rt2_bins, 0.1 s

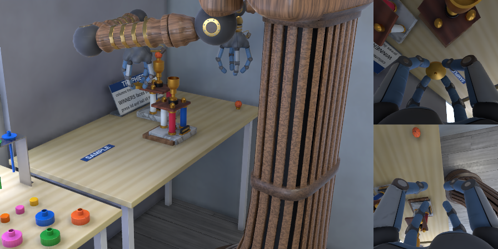R 443 -416 269, 0 0 -100, -69 72 0, 63, tips 0 -41 179, 41 0 179, 1 41 179, -41 0 179. L 674 -17 245, 7 -4 -100, -98 -17 -6, 49, tips 0 35 178, 35 0 178, 0 -34 178, -34 0 178. Base. Camera -778 1442 874, 58 -72 -37, -77 -63 2

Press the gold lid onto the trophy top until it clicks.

0 128 128 128 128 128 128 174 128 128 128 128 128 128 128 128 128 128 128 128 115 118 137 129 129 116 210 128 128 128 128 128 128 128 128 128 128 128 128 128 128 128
